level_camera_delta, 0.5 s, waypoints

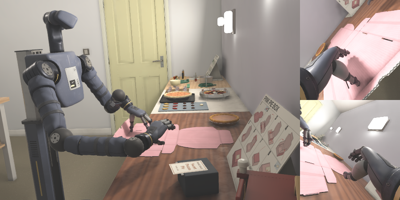R 36 404 1145, 49 57 66, 34 -82 46, 51, tips 15 15 124, 21 81 126, 4 81 125, -12 82 122, -27 84 110. L -82 470 1444, 12 99 -3, -88 12 45, 96, tips 15 12 123, 21 -105 125, 4 -106 125, -13 -107 122, -27 -101 104. Base. Camera 1298, -1 21 98, 100 7 0

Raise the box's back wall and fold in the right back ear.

R494519499500499500484t501512499i500491499m500494500r500496500l500496500 L498513501497500481500t500500500i500500500m500500500r500500500l499497498 B500500500
